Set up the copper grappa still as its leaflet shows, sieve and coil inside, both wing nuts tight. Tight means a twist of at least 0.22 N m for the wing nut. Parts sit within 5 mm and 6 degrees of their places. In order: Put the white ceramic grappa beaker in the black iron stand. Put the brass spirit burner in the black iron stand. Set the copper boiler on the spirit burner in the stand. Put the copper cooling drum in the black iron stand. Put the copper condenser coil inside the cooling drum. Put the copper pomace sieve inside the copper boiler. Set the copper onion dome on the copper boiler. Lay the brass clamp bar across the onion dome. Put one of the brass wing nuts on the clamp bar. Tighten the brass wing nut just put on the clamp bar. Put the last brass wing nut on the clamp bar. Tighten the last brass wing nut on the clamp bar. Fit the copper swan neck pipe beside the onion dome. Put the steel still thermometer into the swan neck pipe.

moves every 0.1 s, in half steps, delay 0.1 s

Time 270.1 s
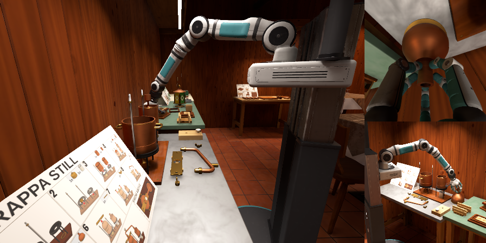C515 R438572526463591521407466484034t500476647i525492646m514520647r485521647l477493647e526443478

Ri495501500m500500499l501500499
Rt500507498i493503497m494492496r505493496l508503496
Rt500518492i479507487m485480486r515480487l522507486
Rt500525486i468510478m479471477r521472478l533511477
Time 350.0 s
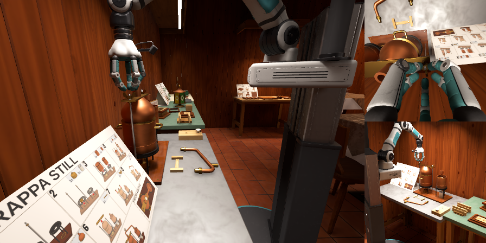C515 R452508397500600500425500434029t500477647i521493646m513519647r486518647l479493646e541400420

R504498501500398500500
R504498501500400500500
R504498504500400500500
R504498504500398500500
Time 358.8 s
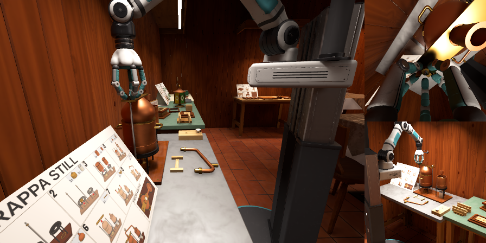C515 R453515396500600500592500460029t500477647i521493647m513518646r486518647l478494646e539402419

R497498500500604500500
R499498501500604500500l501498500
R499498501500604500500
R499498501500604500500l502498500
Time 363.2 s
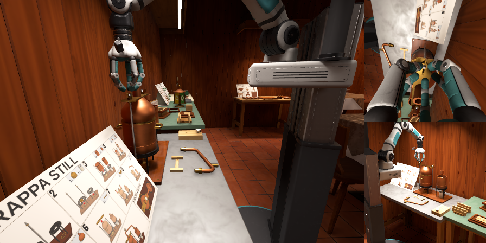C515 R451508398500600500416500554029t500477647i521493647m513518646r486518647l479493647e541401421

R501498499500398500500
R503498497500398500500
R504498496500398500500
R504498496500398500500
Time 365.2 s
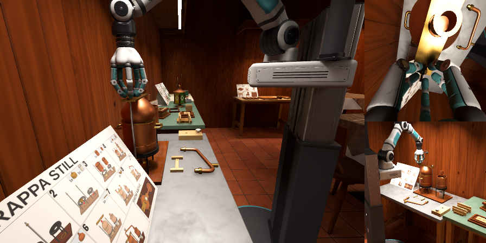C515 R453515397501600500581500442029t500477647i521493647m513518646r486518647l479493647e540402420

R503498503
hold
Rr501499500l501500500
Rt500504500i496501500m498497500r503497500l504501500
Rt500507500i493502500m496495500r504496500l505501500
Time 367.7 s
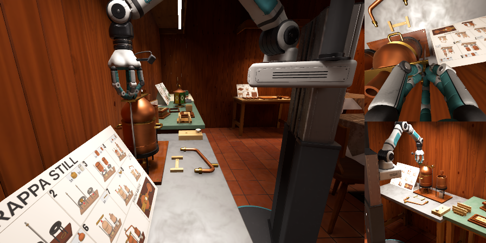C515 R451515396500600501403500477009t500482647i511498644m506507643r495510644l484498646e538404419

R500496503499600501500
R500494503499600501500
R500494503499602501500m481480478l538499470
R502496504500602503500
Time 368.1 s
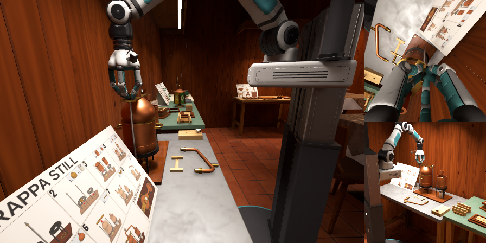C515 R451515397501600500414501551009t500482647i512498645m506507643r495510644l484498646e538404420

R502494504500602503500t500529479r512474478l539498470
R501494501499600501500t500530479i471505477m482481479r510474479l538497469
R501496501500568500500
R500496500501528501500i471504477r507475481l538496470
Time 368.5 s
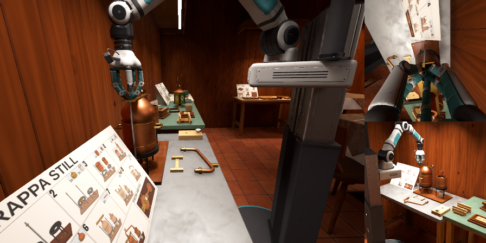C515 R452515398501600500469500595009t500482647i512500644m506507643r499510643l486499645e538404420

hold
Rt500531478m481482480r504475483l538495470
R499496499499504501500t500527482i474505481m485483483r503478485l534496475
R499494499t500512494i488502493m492493494r502491495l515500492
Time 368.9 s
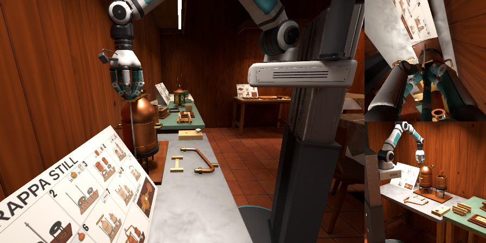C515 R452515398501600500474500596009t500482647i512500644m506507643r500510643l486499645e538403420

Rt500499500i499500500m499500500r500501500l500501500
Ri501500500m500501500l499500500
Rr499500500
R497494500t500499500i500500499m500500499r498500500l500499499
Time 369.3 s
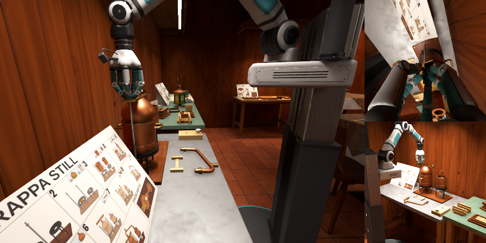C515 R452515398501600500475500597013t500480647i514499645m508508644r501512643l483500646e538403420

Rt500498499i501499499m501501499r496501500l499498499
Rt500496499i503499499m503503499r494502500l498497499
R499490499i503499499m501503499l498497499
R501466501
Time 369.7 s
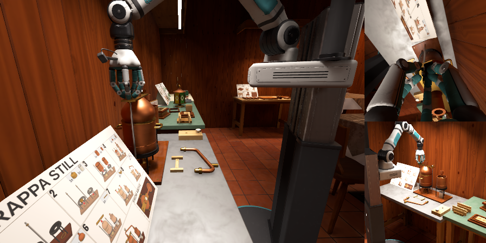C515 R451515398501600500476500597020t500475647i517498644m510510642r497515643l481498645e538403420

R509444505i501500500
R520452510i503496502m503507504r492500502l498496501
R528476514t500505498i498497500m500503502r495499501l503498500
R520492510t500508497i492500497m497497499r500495498l509500497
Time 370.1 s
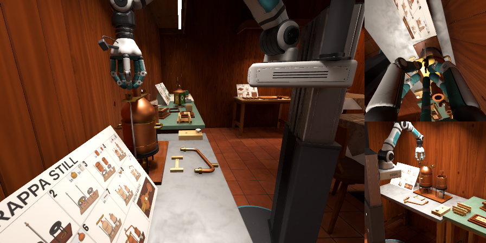C515 R454506400500600500476500597024t500476646i519495645m511515645r490514645l480494645e543398422

R509496505t500502500i503498501m502503502r496504502l499499501
Rt500501500i499500500m499500500r499500500l501500500
Rt500497502i506497503m503505503r496506503l494498503
hold
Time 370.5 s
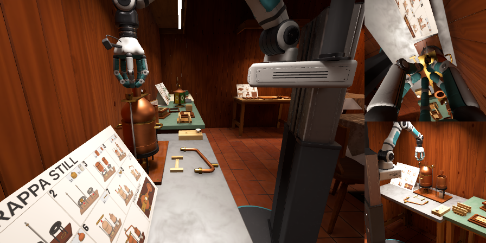C515 R455506400500600500476500597022t500480645i517495645m511515645r489515645l483494645e544397422

hold
Rt500496502i507498503m503504502r497504502l494498503
Rt500480506i519494506m512517506r488516506l475492507
Rt500457506i553483504m526536506r475535506l439480501
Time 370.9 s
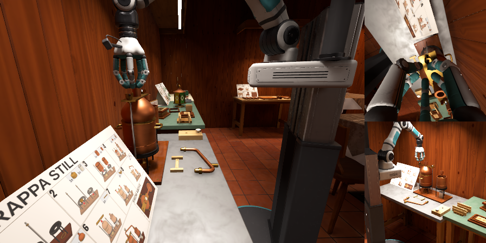C515 R455506400500600500476500597038t500472649i526491649m515521649r484522648l473491650e544397422

Rt500444501i581474485m530542502r470542502l424475488
Rt500455495m529540495r471540495l432478476
Rt500471493m519526493r481526493
Rt500486495
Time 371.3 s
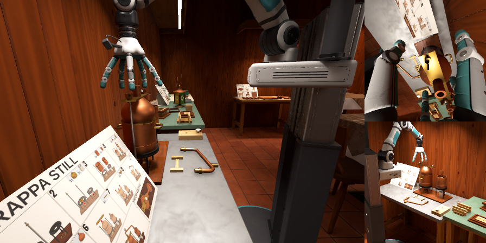C515 R455506400500600500476500597152t500415648i603467638m549567649r451567649l394465635e544397422

Ri510497492l493498494
hold
Rt500501500
R517492508500498503500t500510501i502499498m498498500r502497500
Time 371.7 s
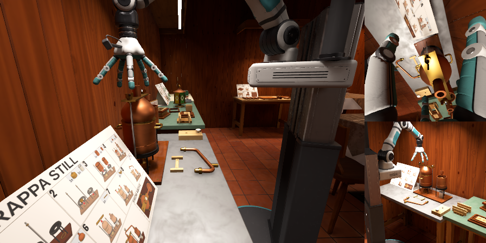C515 R455506400500600500476500597158t500409646i612464630m553573647r447572647l387463629e544397422

R539480519499492504500t500513501m496495500r504494500
R564460534499484507500t500512500m494492500r506492500
R583442546499476513500t500508499m494492499r506492499
R593434552499470516500t500506499m494492499r506492499
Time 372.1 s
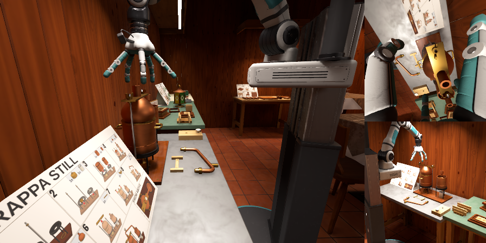C515 R467498407494600499464499593141t500423647i613463629m546564647r454564647l387463629e559386427

R597436556502466515500t500505500m494492500r506492500
R598460559503464511500t500505500m494491500r506492500
R599494561506460505500t500505500m494491500r507491500
R593534558507458501500t500507500m493491500r507490500
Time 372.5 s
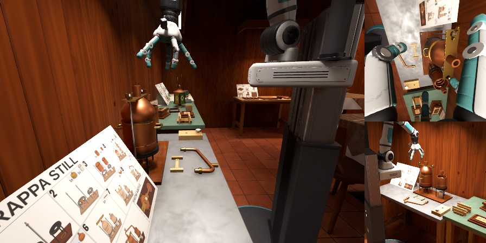C515 R489490419485599498440493580120t500430647i613463629m539554647r461554646l387463629e585377434

R582568550508458500500t500507500m493491500r507490500
R567592542510456498500t500508500m493490500r507490500
R555602537508454497500t500508500m493490500r507491500
R550608532508456497500t500508500m493490500r507491500
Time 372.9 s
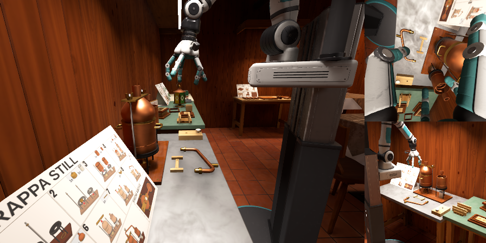C515 R504509429486599499417489554095t500439647i613463629m531543647r469542646l387463629e586376435

R548610530508456500500t500508500m493490500r507490500
R545610528508454500500t500508500m493490500r507490500
R544612526507456498500t500510500m493490500r507490500
R539614525506458500500t500511500m497496500r503496500
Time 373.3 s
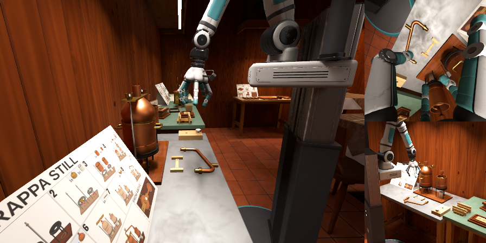C515 R514535435487599500403488522069t500450647i613463629m523532647r477531647l387463629e568382436

R539614525506458500500t500511500m497496500r503496500
R538614524506460497500t500511500m498497500
R536614522504462493500t500502500m499498500r501499500
R534614523502464489500t500507498i498501502m495493498r505493498l502501502
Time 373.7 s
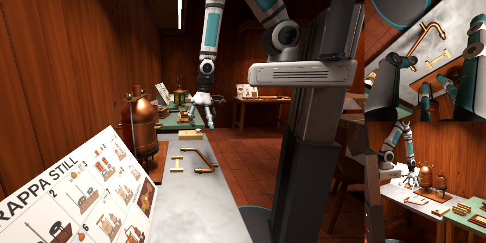C515 R521561439491600500401491491055t500462647i613463629m520528647r480528647l387463629e542398439

R531616523502468486500t500502500i500500499m500499500r500499500l499500500
R523600516501476487500t500504500i500500499
R515572508501486493500t500503499i501500499m499499499r501499499l501500500
R509542502500492497500t500510497i498501502m495493497r505493497l504501503
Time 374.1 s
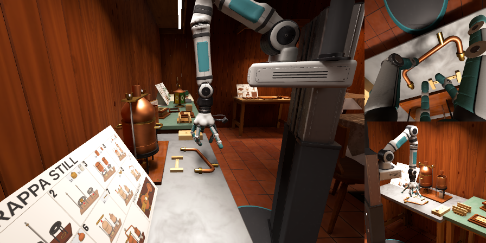C515 R526583443500600500404500472050t500466646i612464629m519526646r481526646l388464630e525418443

R504518501t500501500i500500501m501501500r499501500l499499498
R501504501i501500500l496499496
R501500501t500496502m503505502l496499497
Rl496499496
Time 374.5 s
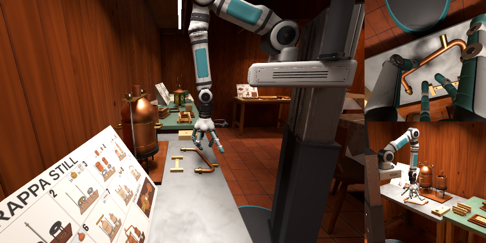C515 R527585443500600500404500471049t500467646i613464629m519526646r481526646l391465633e524421444

Rl496499496
Rr500501501
hold
hold
R503514500t500503500m498497500r502498500
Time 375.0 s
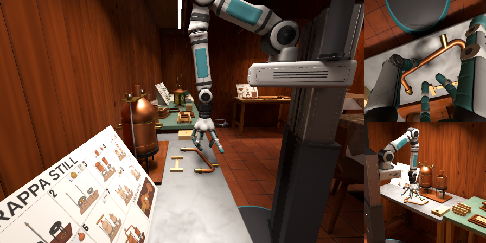C515 R527585443500600500404500471051t500467646i612464630m519527647r480527647l387464629e524421444

R503532500t500505500m497496500r503495500
R503546500m497496500
R503554500t500505500m497496500r503495500
R504550501t500504500m497496500r503495500
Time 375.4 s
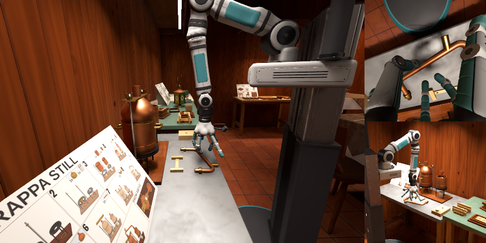C515 R527594443500600500404500471042t500471646i612464630m517523647r483523647l387464629e519431444

R503540500t500504500m497496500r504496500
R503528500501502501500t500504500m497496500r504495500
R503518500t500504500m497495500r504495500
R501508501t500504500m497495499r503495499
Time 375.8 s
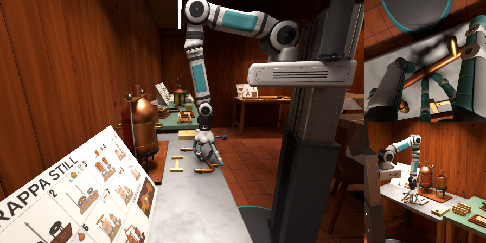C515 R527602443500600500404500472030t500476646i612464630m514519647r487518647l387464629e516438443

Rt500505500m497496500r503496500
Rt500505500m496496500r501500500
R504502501t500505500
Rt500505500m500501500r499501500
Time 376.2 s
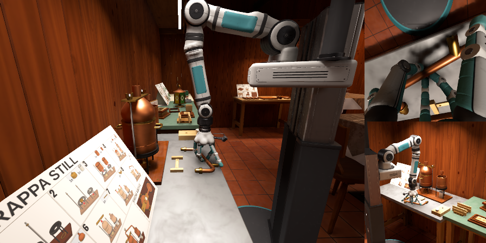C515 R527602443500600501404500472020t500482647i612464630m510514647r489515647l387464629e516439444

Rt500505497m497496497r503495497l501500501
Rt500514491i498500502m492487492r509487492l504501504
Rt500522484i495501504m486479485r514480486l506502505
Rt500524482i492502507m486479484r514481485l506502505
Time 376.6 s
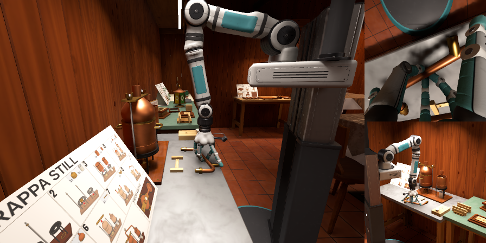C515 R527603443500600500404500472014t500485645i610464632m508513645r492513645l390464632e516439444

Rr511482487l506502505
R501500501499502501500t500524483i494502505m489480485l506502505
R501496501499510501500i495502504l506502505
R501494501500520500500i496502503m490480486r509482488l506502504
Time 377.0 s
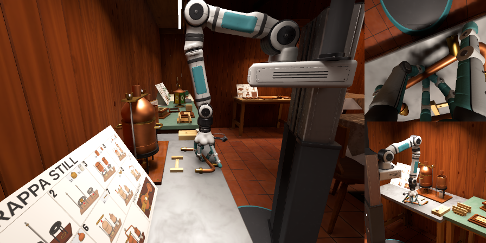C515 R527603443500600500403500475013t500485645i603466638m508513645r493513645l397467638e516439444

R503496500501526493500i497501502l506502504
R501500501499526486500
R499500501497516476500i498501501m490479485r508481487l506502503
R497496503497506468500i497501502r507481488
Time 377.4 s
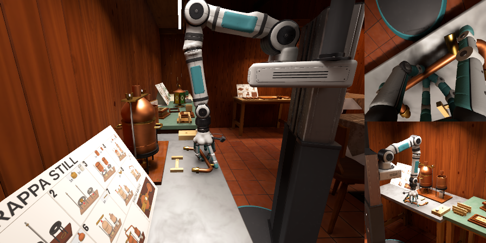C515 R527603443511599499401510491013t500485645i599468640m508512645r494513644l403469642e516439444

R496496502497502465500
R497496500497500462500t500525482i497501502m490481487r506482490l505501502
R497496500497500462500
R499498501495500463500i499500500m491482488r504484491
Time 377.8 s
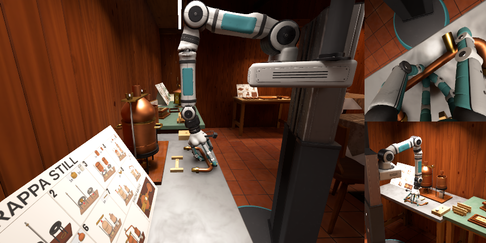C515 R527602443538593497408537491011t500483646i596469642m508510644r495511643l409470644e515443444

R499498501495500463500
R499498501495500463500i499500500m492482488r503484491
R499500501497500465500t501527480i497501501m493482488
R499500501497500465500t501527480i496501502m494482489
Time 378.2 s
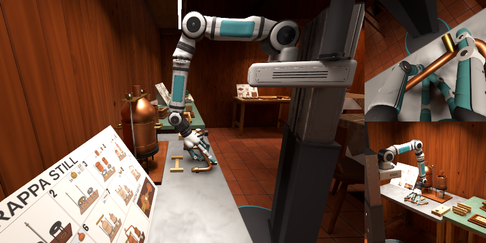C515 R527601443561579494421561490010t500484645i594469643m507509644r494509643l411471645e513453444

R499498501497500468500t501526481i496501502r503485492
R500498500499500475500t500512492i496501502m489490491r511490491
R501500501499500483500
R501498501498500490500t500512491m489490490
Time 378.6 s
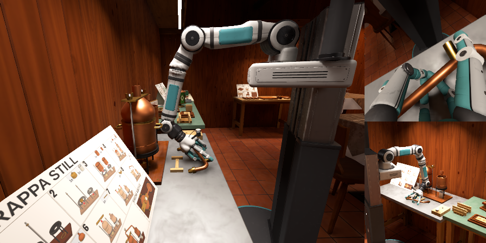C515 R526601443576565493435575489000t500495640i590470645m506504642r494504642l411471645e513464444

R501498501498500496500t500513490m489489490r511489490
R501498501499500499500
hold
R501498501500500500500t500509494i495502502m491492493r508493493l506502503
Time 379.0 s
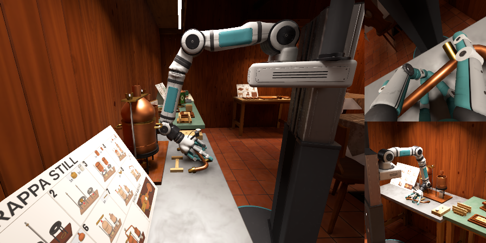C515 R526601443577563493437577489000t500495640i590471645m506504642r494504642l411471645e513466444

Rt500503498i493502503m495497497r505497497l507503503
Rt500497501i493502503m498502500r501502500l507503503
Rt500492504i493502503m501506503r498507503l507502503
Rt500492504i504499498l496499498
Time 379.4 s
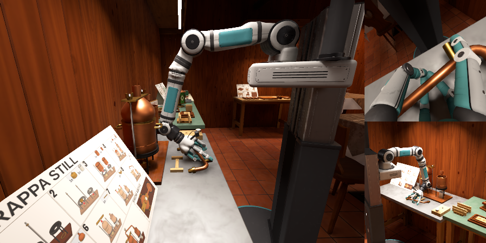C515 R527601443577563493437577489002t500492642i583473648m507507643r493506643l418474648e513466444

Rt500496502i511497495m500502501r500504502l488496495
Rt500510494i515495493m493492494r506496496l484495493
Rt500520486i509497495m488484487r511489490l490497495
Rt500520486i501500499m487483486r512488489l499499499
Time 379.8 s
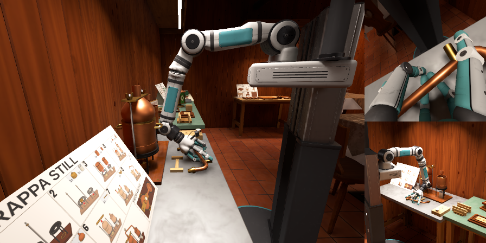C515 R526601443577563493437577489000t500495640i595469642m506507643r494505642l405469642e513466444

R501498499t500512491i496502502m490487489r510491491l504501502
Rt500505496i493502503m493492493r507496495l507502503
Rt500499500i493502503m497497497r504500499l507502503
Rt500493503i493502503m500501500r500505502l507502503
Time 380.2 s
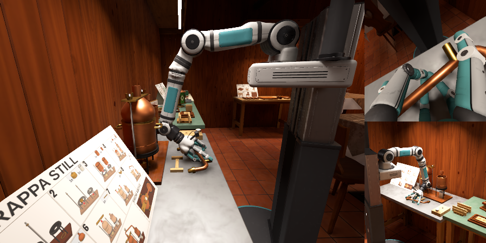C515 R526601443577563493437577489000t500495640i589471645m506507643r494505642l411471645e513466444

Rt500490505i495502502m503504502r498508504l506502503
Ri504499499l497499499
Rt500505498i510497495m496495497r503501499l490497495
R501496501t500509496i504498498m495493496r504499498l495499498
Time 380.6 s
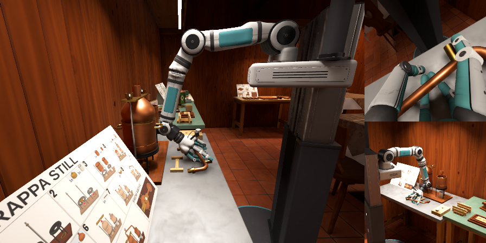C515 R526601443577563493437577489007t500487644i590471645m508510645r494507643l411471645e513466444

R503488500500500506500t500502499i494502502m498498499r500504501l505502502
R503476500500500508500t500493504i497501502m502503502r498507504l503501501
R506464500501500514500i506498497l494498497
R507458501501500517500i513496494m501501501l487496493
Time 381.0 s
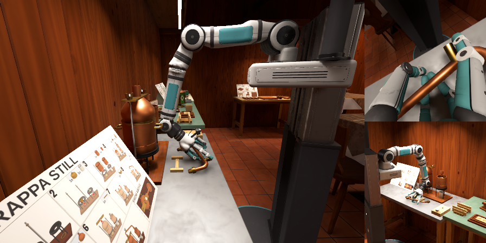C515 R527597442573568493432572489012t500487644i589471645m508512646r492512645l411471645e513457444

R506454500501500517500t500499501i513496493l487496493
R504456501501500517500i509497494l491497494
R504456501502500515500i505498496r500499499l494498496
R506460500501500514500i504499497
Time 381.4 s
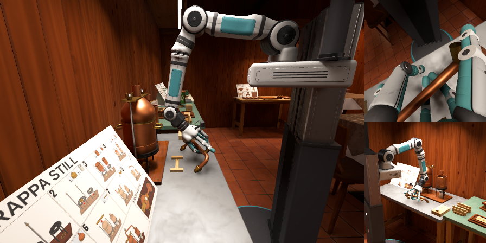C515 R527588442564577494423563490014t500486645i602467638m508513646r492514646l398467637e516442444

R506468500501500511500l497499498
R504478501500500508500
R501488501m499498499r500498500
hold
